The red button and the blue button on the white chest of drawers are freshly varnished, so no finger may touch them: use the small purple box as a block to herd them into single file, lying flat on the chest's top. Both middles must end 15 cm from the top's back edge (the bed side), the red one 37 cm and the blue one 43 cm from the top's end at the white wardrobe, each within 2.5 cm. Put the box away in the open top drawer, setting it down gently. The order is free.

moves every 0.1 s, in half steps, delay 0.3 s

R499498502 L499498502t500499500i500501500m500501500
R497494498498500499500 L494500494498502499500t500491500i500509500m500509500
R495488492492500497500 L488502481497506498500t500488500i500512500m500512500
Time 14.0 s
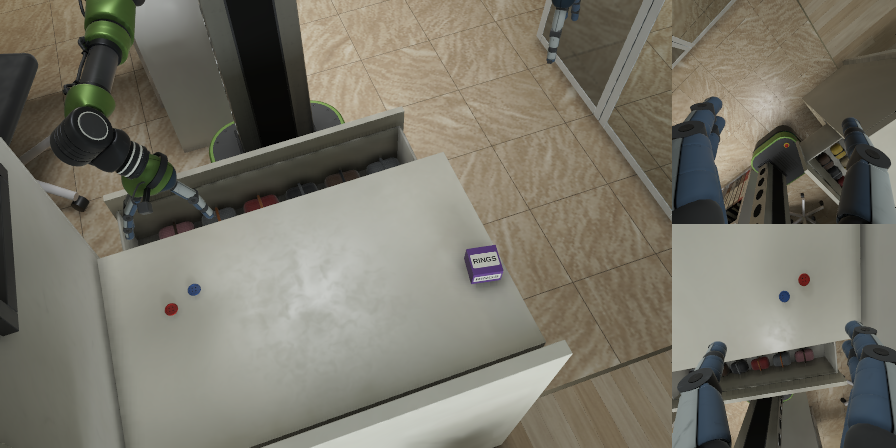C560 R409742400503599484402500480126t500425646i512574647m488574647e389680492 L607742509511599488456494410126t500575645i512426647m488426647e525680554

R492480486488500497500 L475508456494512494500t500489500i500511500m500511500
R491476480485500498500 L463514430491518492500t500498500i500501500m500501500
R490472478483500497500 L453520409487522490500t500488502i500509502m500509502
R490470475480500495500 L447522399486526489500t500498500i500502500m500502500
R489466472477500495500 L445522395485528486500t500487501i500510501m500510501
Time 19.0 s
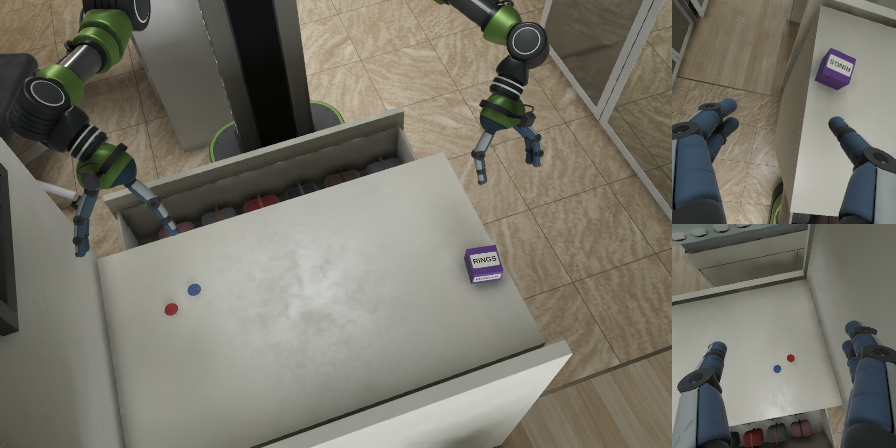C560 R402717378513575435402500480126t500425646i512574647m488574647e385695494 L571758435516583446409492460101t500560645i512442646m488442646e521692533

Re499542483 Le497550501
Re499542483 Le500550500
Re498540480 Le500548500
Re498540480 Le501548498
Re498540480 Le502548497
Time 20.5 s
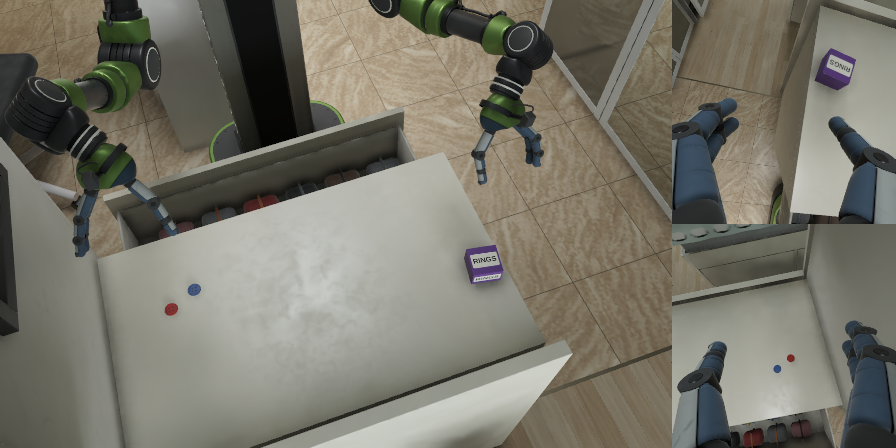C560 R402716377513575435402500480126t500425646i512574647m488574647e384722482 L571758434516583446409492460101t500560645i512442646m488442646e520726534

Re498532473 Le510542487
Re498530473 Le510542487
Re498530473 Le510540487
Re498528473 Le510540487
Re498528473 Le511538486
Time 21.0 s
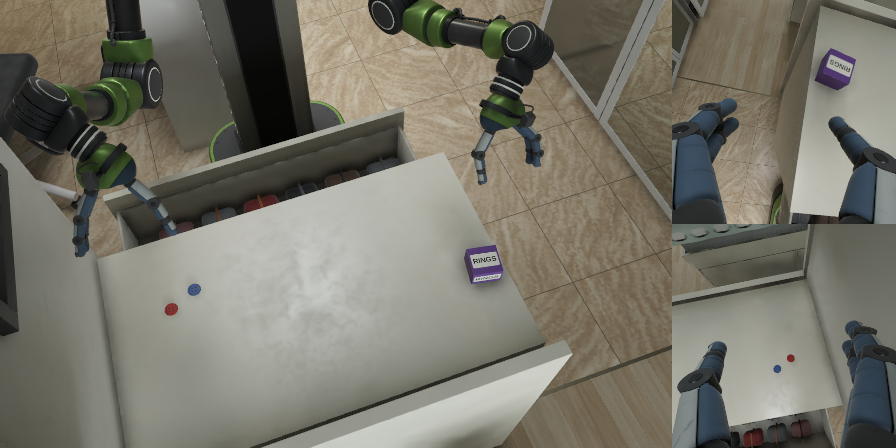C560 R402717377513575435402500480126t500425646i512574647m488574647e383730476 L571758434516583446409492460101t500560645i512442646m488442646e521736533

Re498526473 Le511538486
Re498526473 Le514538485
R499500502e499526471 L499500502e514538485
Re499526471 Le515538483
Re499524471 Le515536483
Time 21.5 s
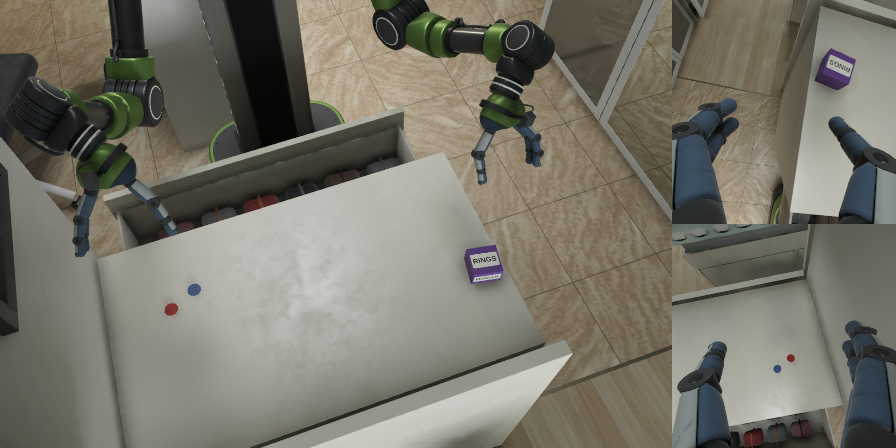C560 R402716377514575435402500480126t500425646i512574647m488574647e383738469 L571758434516583446409492460101t500560645i512442646m488442646e524747530

Re499520476 Le512530484
Re499516478 Le511526486
Re499514483 Le510520487
Re501512484 Le509520489
Re500510486 L499500502e508516491
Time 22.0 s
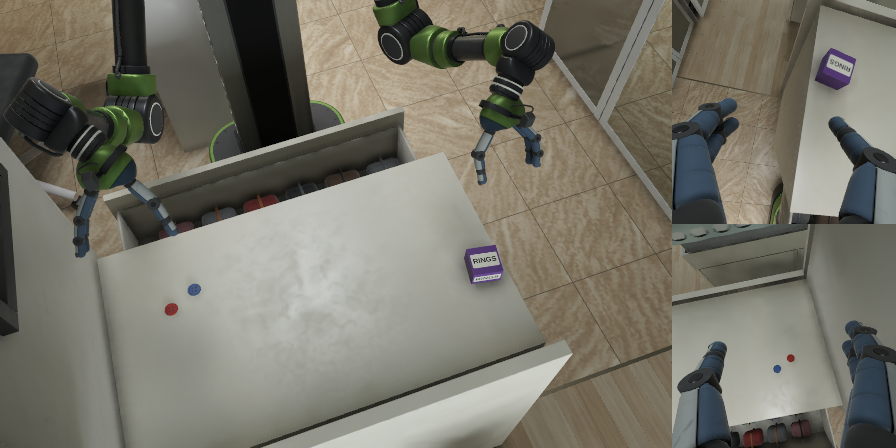C560 R402717377513575435402500480126t500425646i512574647m488574647e382742464 L571758434516583446409492460101t500560645i512442646m488442646e526754527

Re500510488 Le508514491
Re499508490 Le507512493
hold
Re500506493 Le504508493
R501500503
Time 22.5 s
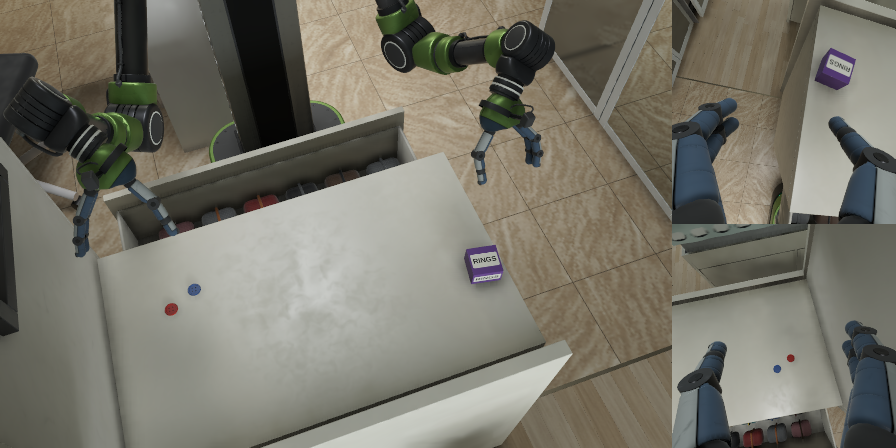C560 R402717377513575435402500480126t500425646i512574647m488574647e382745460 L571758434516583446409492460101t500560645i512442646m488442646e528759525

hold
hold
hold
L494504491498504499500
L487508475498508496500
L474514451494514494500
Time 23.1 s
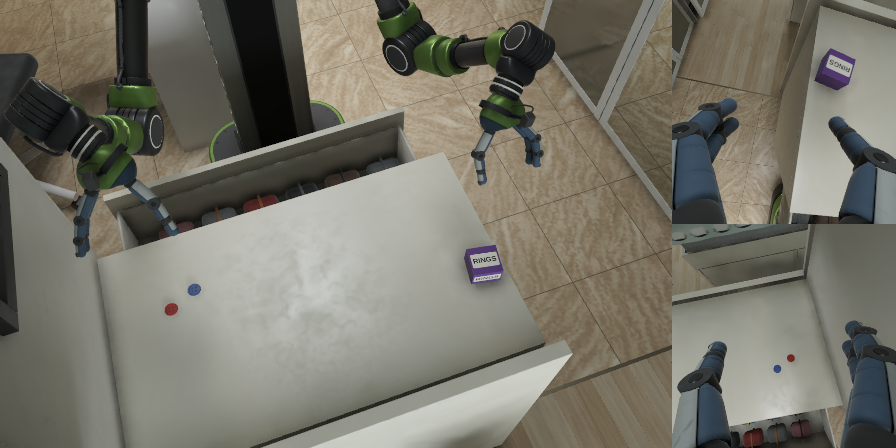C560 R402717377513575435402500480126t500425646i512574647m488574647e382746459 L571758434516582446409492460101t500560645i512442646m488442646e529761524

L464518428491518492500
L456520412487522490500
L453522405486524489500
L454522408486524489500
L458522413487524490500
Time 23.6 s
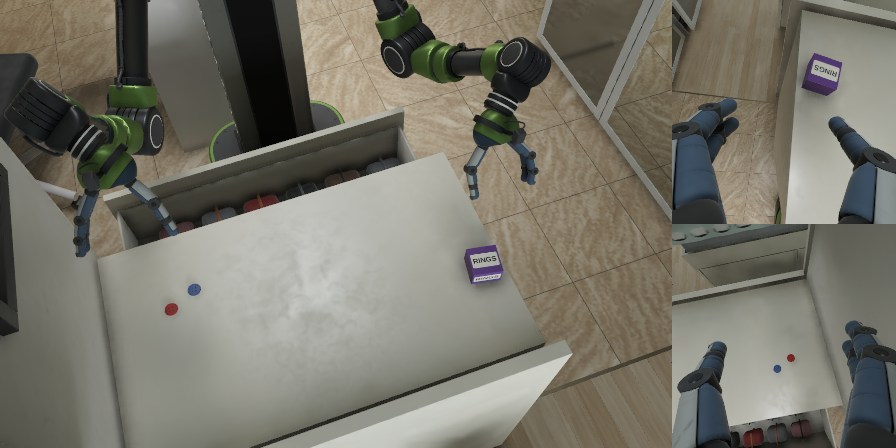C560 R402717378513575435402500480126t500425646i512574647m488574647e382746459 L566761424514580441405494469101t500560645i512441646m488441646e527760522

L467516432489518491500
L476510455493512493500
L488504478495506497500
hold
hold
